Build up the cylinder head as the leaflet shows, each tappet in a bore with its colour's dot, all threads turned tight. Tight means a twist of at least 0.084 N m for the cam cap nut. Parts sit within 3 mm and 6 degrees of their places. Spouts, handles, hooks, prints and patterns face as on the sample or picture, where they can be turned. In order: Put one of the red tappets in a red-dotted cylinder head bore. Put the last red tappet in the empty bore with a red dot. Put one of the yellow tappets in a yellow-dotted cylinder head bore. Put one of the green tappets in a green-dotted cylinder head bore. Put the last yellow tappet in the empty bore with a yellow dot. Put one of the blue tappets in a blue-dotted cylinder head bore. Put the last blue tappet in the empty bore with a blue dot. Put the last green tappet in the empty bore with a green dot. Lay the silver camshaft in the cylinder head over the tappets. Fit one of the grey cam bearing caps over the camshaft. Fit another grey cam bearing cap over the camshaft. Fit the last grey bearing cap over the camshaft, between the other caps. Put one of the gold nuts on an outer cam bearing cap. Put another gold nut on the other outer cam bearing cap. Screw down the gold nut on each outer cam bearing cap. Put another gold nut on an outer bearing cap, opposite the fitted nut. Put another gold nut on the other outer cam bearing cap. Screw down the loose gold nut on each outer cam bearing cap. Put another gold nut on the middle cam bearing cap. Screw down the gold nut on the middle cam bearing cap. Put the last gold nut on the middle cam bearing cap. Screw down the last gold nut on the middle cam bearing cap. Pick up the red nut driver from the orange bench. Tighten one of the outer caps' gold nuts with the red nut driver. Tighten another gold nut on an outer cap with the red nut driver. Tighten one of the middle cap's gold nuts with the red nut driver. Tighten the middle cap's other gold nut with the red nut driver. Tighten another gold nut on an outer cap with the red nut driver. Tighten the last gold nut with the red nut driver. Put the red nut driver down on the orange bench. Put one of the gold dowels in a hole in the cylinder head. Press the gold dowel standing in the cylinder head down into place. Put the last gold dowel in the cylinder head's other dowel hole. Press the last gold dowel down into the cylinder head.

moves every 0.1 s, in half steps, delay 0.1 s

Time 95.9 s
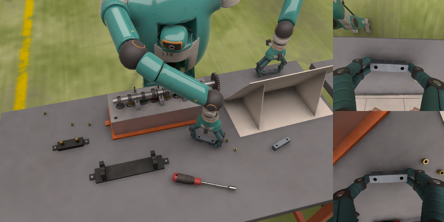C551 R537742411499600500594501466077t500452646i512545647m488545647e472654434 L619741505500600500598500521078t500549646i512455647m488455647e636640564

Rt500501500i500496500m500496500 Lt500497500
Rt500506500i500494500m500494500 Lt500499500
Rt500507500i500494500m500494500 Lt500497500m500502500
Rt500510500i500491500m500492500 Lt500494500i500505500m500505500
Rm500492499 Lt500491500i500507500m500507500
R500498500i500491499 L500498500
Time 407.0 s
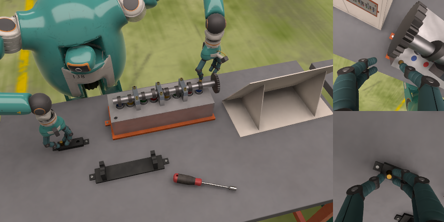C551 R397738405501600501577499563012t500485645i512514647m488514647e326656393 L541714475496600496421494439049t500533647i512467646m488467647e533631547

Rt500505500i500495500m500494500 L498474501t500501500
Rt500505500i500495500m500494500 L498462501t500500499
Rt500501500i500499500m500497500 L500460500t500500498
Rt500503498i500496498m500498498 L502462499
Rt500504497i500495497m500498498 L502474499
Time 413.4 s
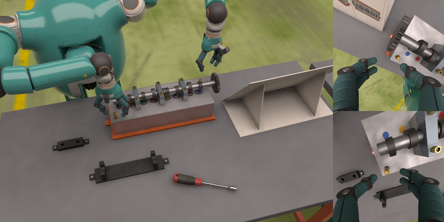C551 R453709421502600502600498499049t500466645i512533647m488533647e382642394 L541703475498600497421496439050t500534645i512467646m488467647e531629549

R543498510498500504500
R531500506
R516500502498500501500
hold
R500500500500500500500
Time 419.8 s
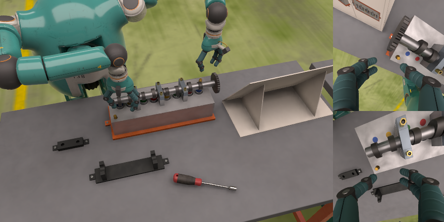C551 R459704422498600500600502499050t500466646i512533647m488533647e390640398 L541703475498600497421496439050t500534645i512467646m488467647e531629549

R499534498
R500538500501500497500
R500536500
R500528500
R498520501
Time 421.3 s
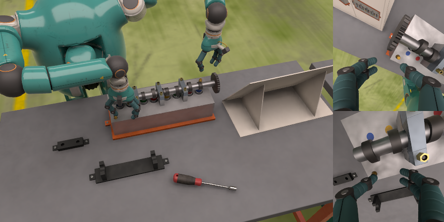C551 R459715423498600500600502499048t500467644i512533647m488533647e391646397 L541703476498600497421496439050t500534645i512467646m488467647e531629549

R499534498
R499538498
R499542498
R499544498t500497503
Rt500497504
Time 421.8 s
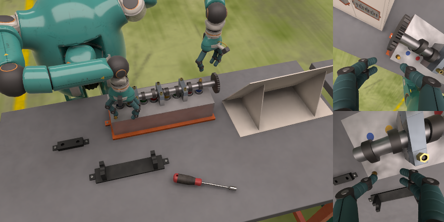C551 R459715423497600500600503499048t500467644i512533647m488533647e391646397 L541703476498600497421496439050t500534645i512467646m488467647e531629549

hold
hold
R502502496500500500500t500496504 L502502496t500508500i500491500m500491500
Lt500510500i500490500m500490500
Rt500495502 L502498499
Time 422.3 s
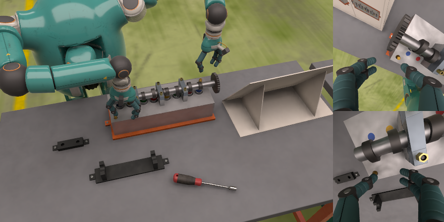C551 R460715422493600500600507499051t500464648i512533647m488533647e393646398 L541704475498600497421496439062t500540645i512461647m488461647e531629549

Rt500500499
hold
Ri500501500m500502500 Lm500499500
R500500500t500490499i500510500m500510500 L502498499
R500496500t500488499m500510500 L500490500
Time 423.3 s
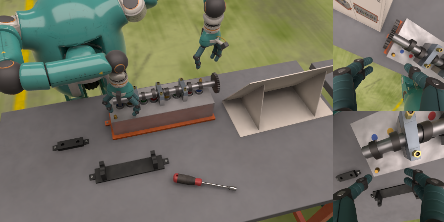C551 R457707422497600500600503499070t500455646i512542647m488542647e389642397 L536694472498600497421497439070t500544645i512457646m488458647e532630547

R449450482501500497500 L439462450504500499500
R434448475501500497500e425468483 L434464446
R428446472501500497500e418466486 L434464446502500499500
R426442470 L440468451503500501500
R425444471502500499500 L449474457503500501500
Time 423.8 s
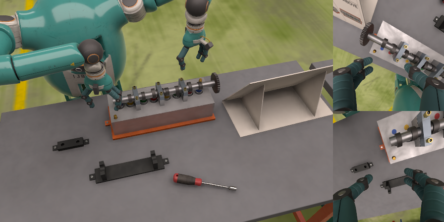C551 R440692415500600500600500499069t500456646i512542647m488543647e369633393 L520683458500600499421499438070t500544645i512457646m488458647e542639528

R432450474502500499500 L464480469502500499500
R441458477502500499500 L476488480
R458470485502500499500 L489494491
R474482491
R489492495500500500500
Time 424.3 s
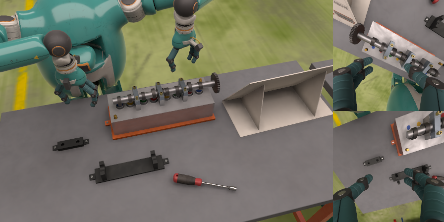C551 R426682410502600501600498499069t500456646i512542647m488543647e353630393 L514680453500600500421500438070t500544645i512457646m488458647e543641519

hold
hold
L500502500
hold
hold
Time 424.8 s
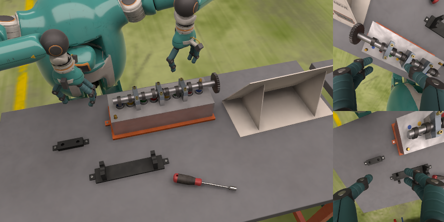C551 R426681410502600500600498499069t500456646i512542647m488543647e352630393 L514680453500600500421500438070t500544645i512457646m488458647e543641519

hold
hold
hold
hold
hold
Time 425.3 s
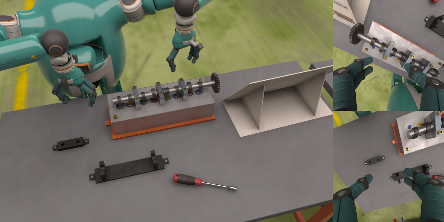C551 R426681410502600500600498499069t500456646i512542647m488543647e352630393 L514680453500600500421500438070t500544645i512457646m488458647e543641519

done
